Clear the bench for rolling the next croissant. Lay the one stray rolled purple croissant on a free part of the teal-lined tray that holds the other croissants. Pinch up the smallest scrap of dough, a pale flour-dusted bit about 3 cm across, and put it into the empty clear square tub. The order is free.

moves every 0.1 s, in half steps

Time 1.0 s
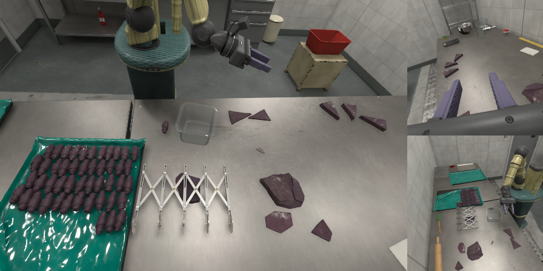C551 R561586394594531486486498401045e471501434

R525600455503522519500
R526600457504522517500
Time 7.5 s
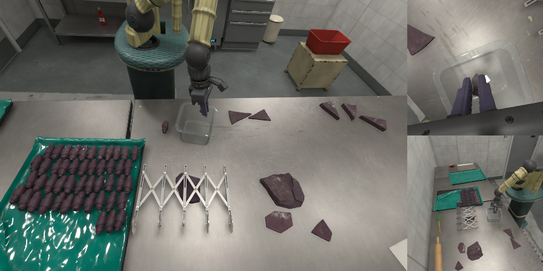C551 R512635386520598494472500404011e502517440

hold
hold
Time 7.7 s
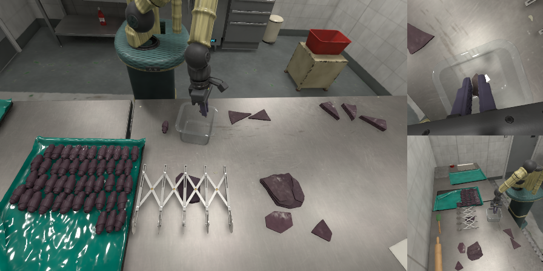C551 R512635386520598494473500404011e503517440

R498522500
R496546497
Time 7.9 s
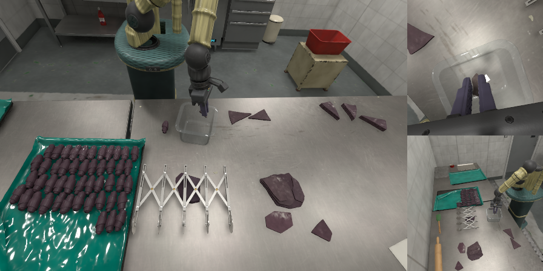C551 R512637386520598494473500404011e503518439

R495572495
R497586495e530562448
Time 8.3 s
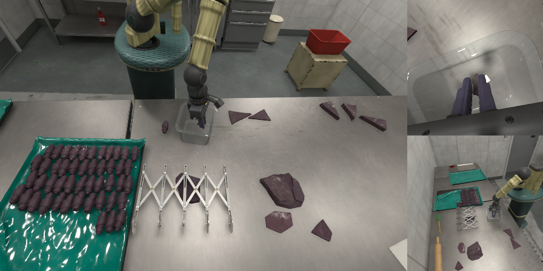C551 R511654384520598495473500404011e509530429

R496560499
R498538502
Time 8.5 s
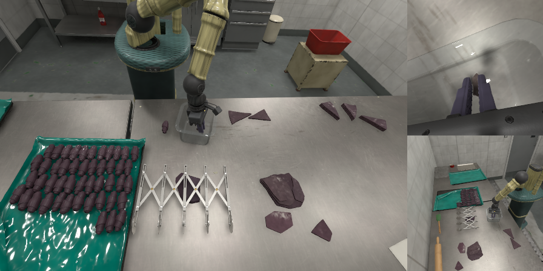C551 R511662384520598495473500404011e511536426

R500518502
hold
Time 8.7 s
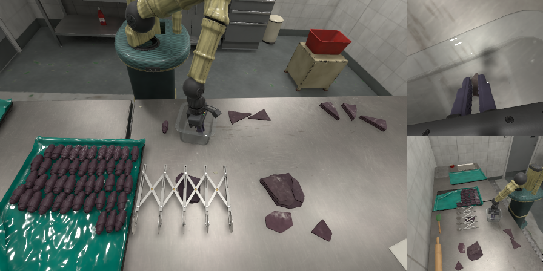C551 R511664384520598495473500404011e512538425

hold
hold
R500498502500500500540
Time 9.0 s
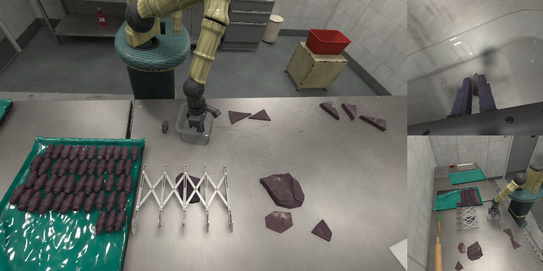C551 R511664384520598495473500404011e512538425

R500498502500500500540
R500498502500500500537
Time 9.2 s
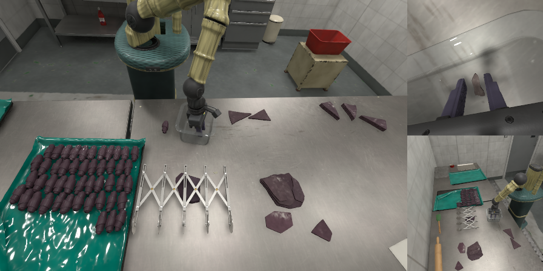C551 R511664384520598495473500404040e512538425

hold
hold
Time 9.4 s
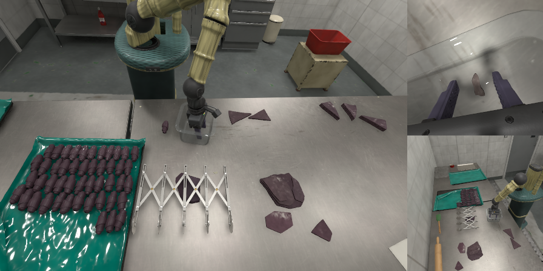C551 R511664384520598495473500404056e511538425

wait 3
R500496502
R500488502e502490500
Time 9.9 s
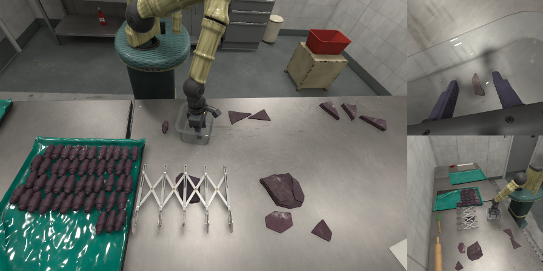C551 R511664384520598495473500404056e511538425

R500474502e504478499
R500460502e502464498
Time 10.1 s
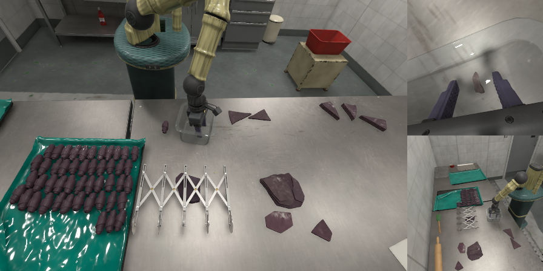C551 R511660384520598495473500404056e512535425

R500450502e498454500
R500444502e496448501
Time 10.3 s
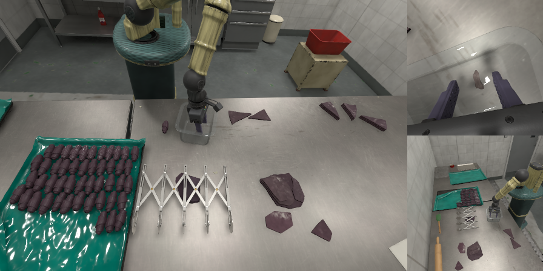C551 R511654384520598495473500404056e511530425

R500450502e498454500
R500458502e500460498
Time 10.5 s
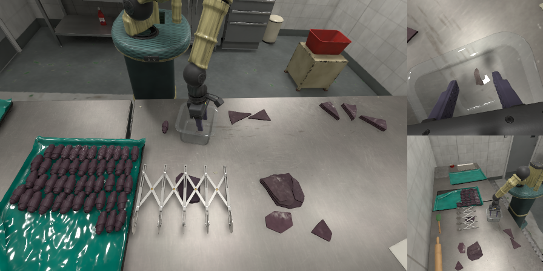C551 R511649384520598495473500404056e511525426

R500460502e500462498
R500458502e500460498
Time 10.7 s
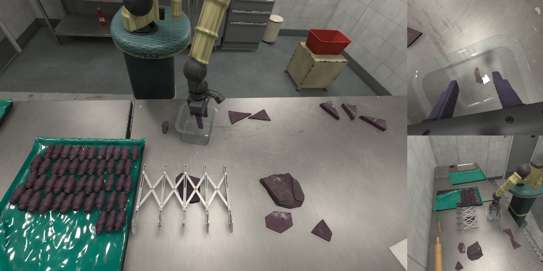C551 R511645384520598495473500404056e511520426

R498458502e500460498
R500460502e500462498
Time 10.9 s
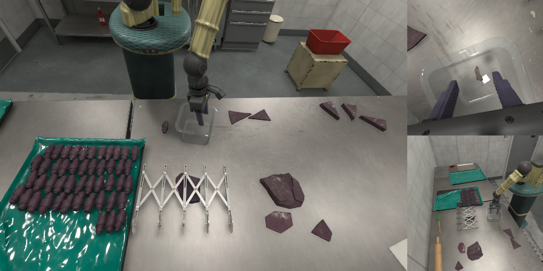C551 R511640384520598495473500404056e511516426

R500462502e500464498
R500462502e500464498
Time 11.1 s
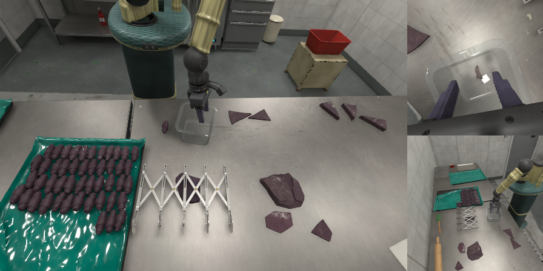C551 R511636384520598495473500404056e511512426

R499462504e501466496
R500460502e501462496
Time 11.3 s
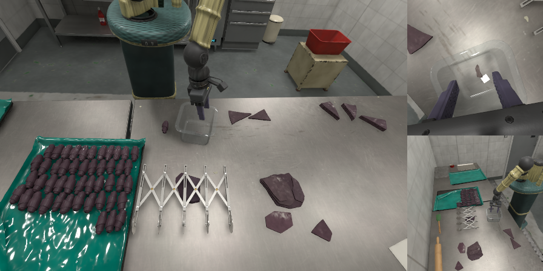C551 R511632384520598495473501404056e511508425

R500464502e503466496
R498474502e505476495
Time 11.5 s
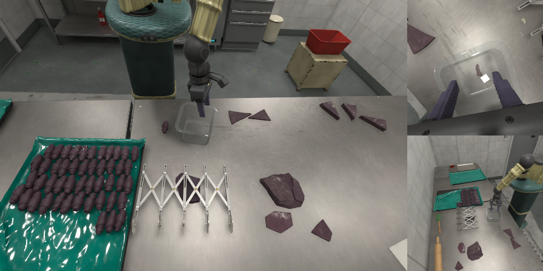C551 R511629384520598495473500404056e511504425

R500486502e505488495
R500494502
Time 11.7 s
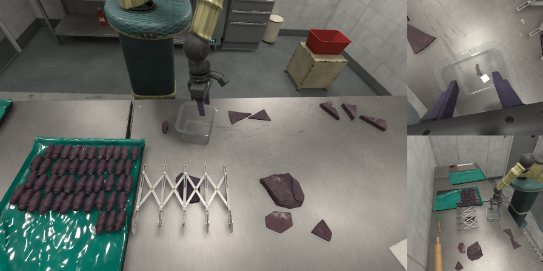C551 R511628384520598495473500404056e512502425

hold
hold
hold
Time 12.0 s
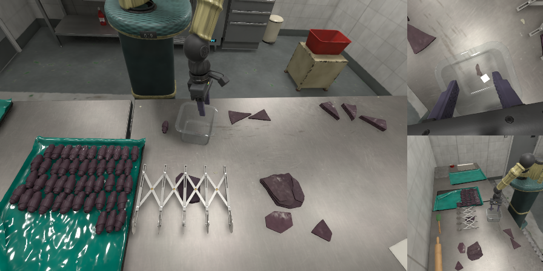C551 R511628384520598495473501404056e512502425

hold
Re484492486
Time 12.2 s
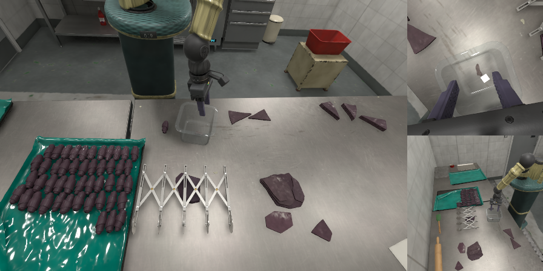C551 R511628384520598495473500404056e512502425

Re466482469
R498500502e455478459
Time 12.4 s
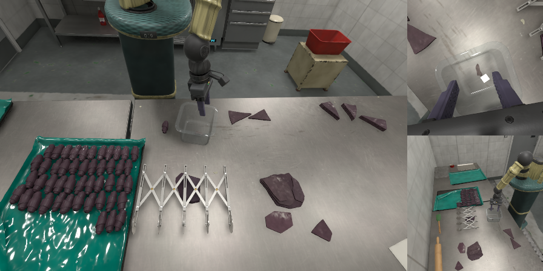C551 R511628384520598495473500404056e509500422

Re452480459
Re451482460
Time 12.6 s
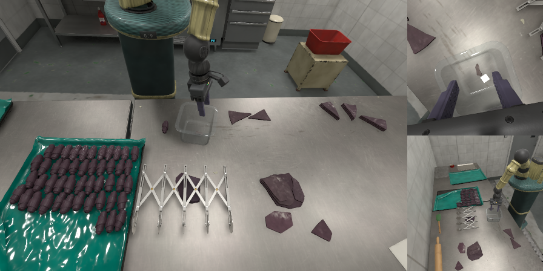C551 R511628384520598495473500404056e503498418

Re451486460
R498498502e451488460
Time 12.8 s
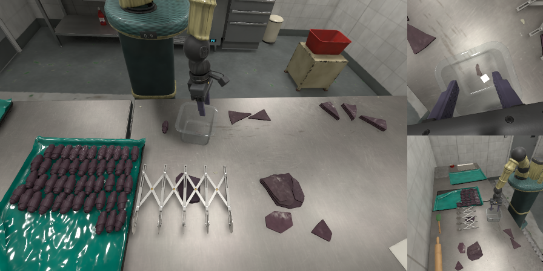C551 R511628384520598495473500404056e498496414

Re451492460
Re451494462
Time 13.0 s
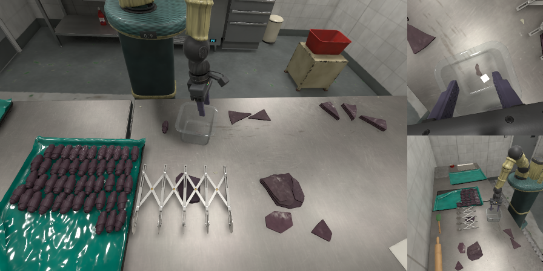C551 R511628384520598495473500404056e493495410

Re451498462
Re451502462
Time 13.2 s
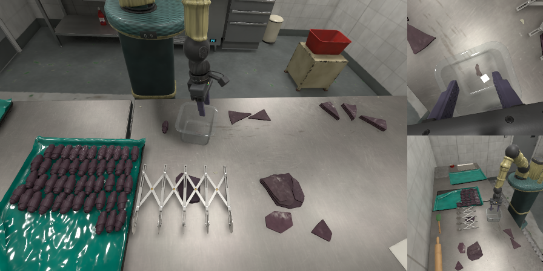C551 R511628384520598495473500404056e488494406

R497500504e456504467
R490502501499504504500e449506464
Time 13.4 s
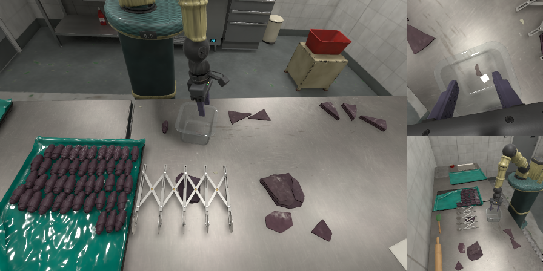C551 R511628384520598495473500404056e483494403

R479502493497512510500e441510459
R464500481494520515500e456508469
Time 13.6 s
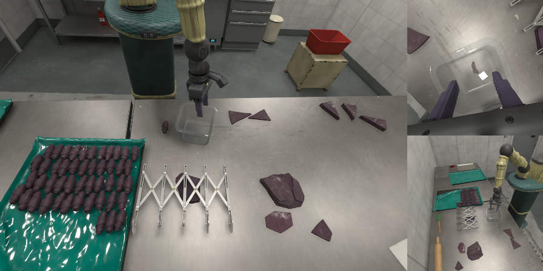C551 R508628382515599492467497405056e477495399

R451502473493526519500e485504490
R448502472491530519500e511502506
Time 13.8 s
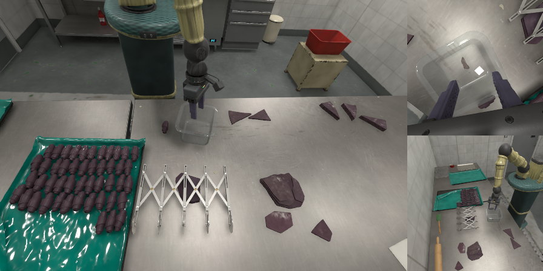C551 R503628378507599488459492409056e476495398

R443502473489534517500e526500514
R439504475486534512500e525502512
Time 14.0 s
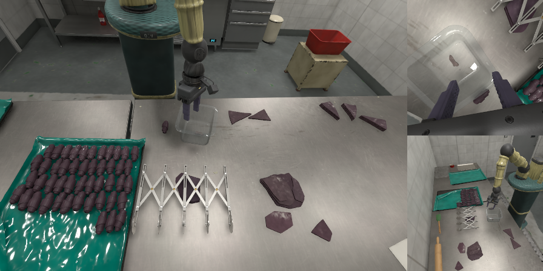C551 R497628375499599484448486416056e478495400

R438506479487532508500e501506494
R438508485485532504500e469512475
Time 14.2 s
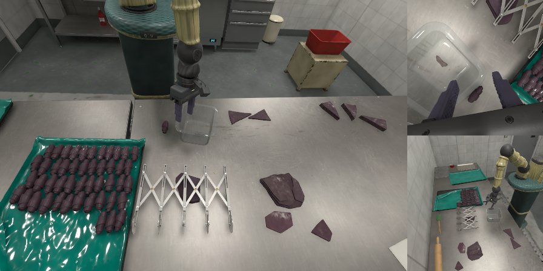C551 R491629373495598479439480423056e479495399

R437512487482534499500
R438516493481534495500
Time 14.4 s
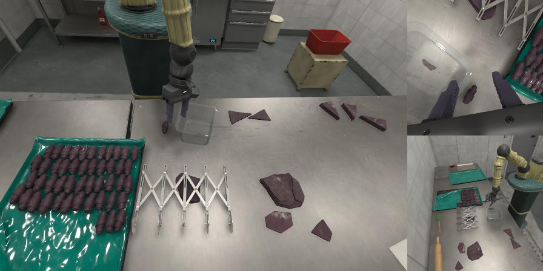C551 R484631371493596473430476433056e473497395

R444516498481532489500
R449518503480530485500
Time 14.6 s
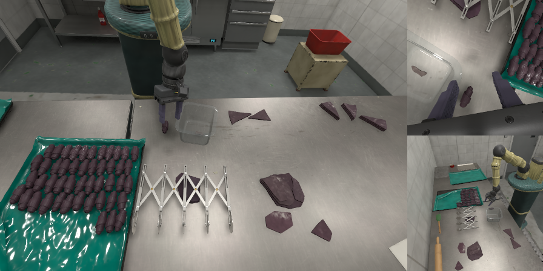C551 R478633371493594467422475443056e464500390

R454520507478528483500
R458524510477526480500
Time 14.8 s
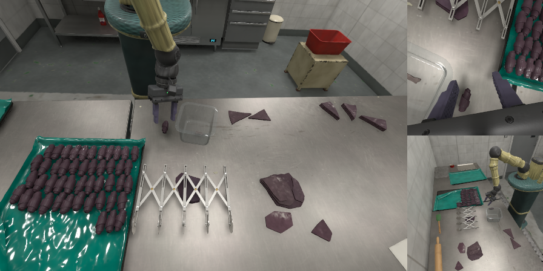C551 R473635372496592460415476454056e454505385

R465526515477524478500
R471528520475520476500
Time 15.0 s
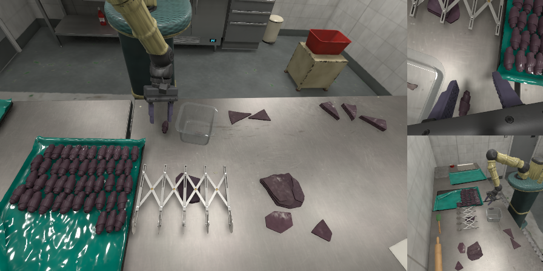C551 R470638373500588453409480463056e446513380

R476528523474518474500
R482530528474516474500
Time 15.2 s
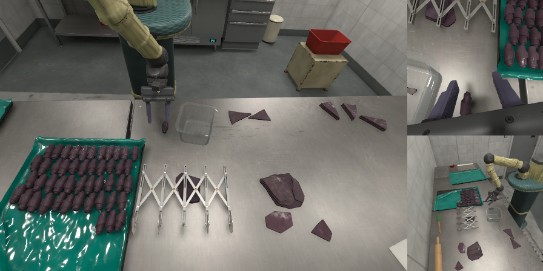C551 R468641376505583444405486471056e439523377

R489530531471512476500
R495532534469510477500
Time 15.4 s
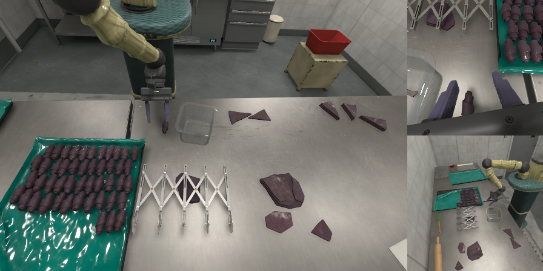C551 R467644379509576436403492476056e434536374

R502534539467508479500
R504532539468506481500e474660510
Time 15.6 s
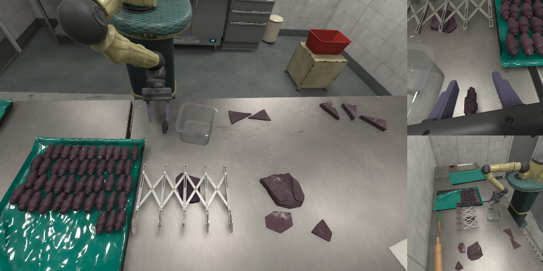C551 R467648383513567427402497480056e433553373

R505526533472504486500e463642521
R505516523479504493500e473598520
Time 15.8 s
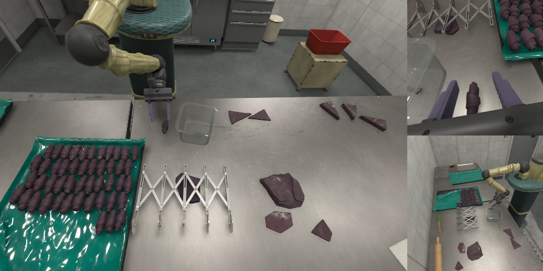C551 R468651386514560421402500482056e429569375

R504508513e490548513
R503502507496500499500
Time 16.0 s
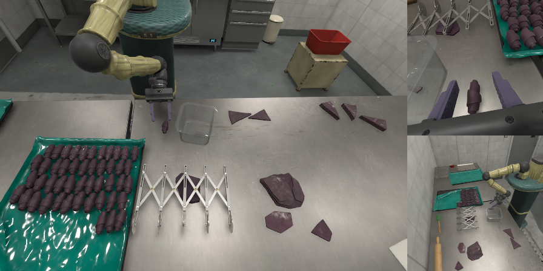C551 R468651387514557419402500483056e428575377

hold
hold
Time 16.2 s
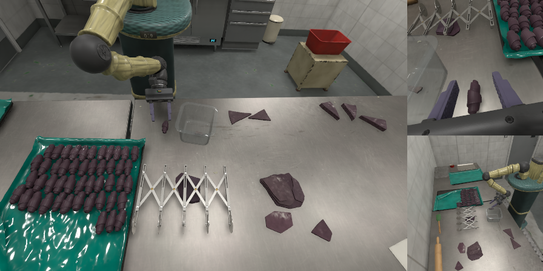C551 R468652387514557419402500482056e428575377

hold
hold
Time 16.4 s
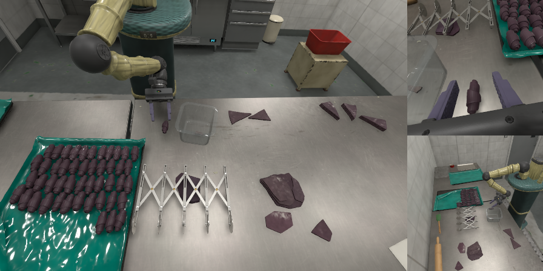C551 R468651387514557419402500483056e427575377

hold
R500500502
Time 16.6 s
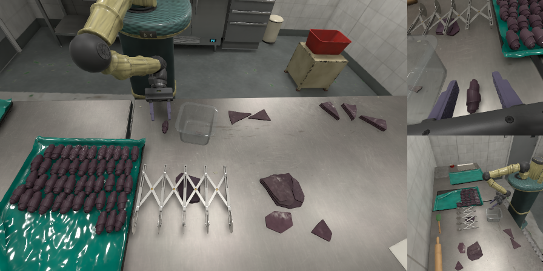C551 R468651387514557419402500483056e427575377

R500500502
hold
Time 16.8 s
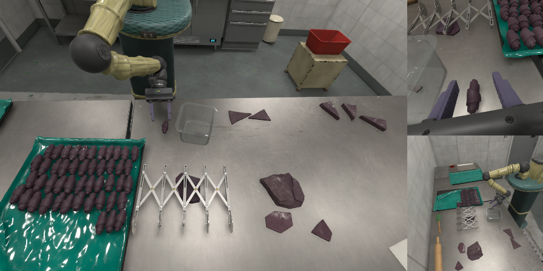C551 R468652387514557419402500482056e427575377

R500498502
hold
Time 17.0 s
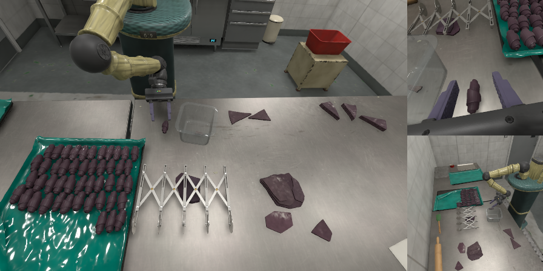C551 R468652387514557419402500482056e428575377

R506508503
R512524504500502500500
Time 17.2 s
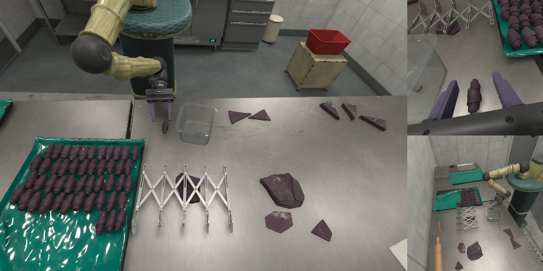C551 R469653387514557419402500483056e428576377

R516538502500504500500
R514548502
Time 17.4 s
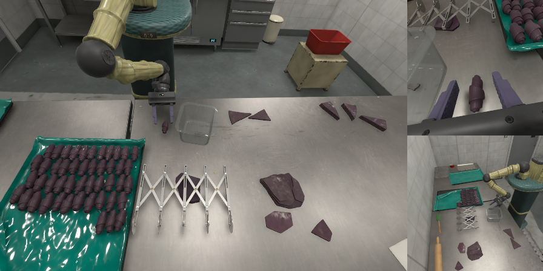C551 R471658387513557419401500484056e429580378

R508544501e513528508
R502532502
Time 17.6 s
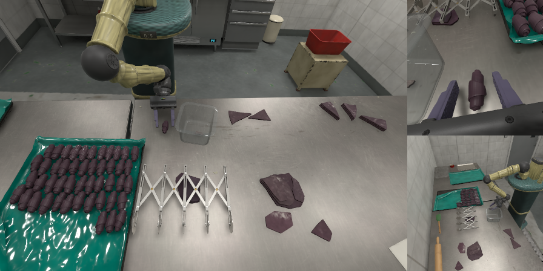C551 R471662387513557419401500484056e430584379

R501518504
hold
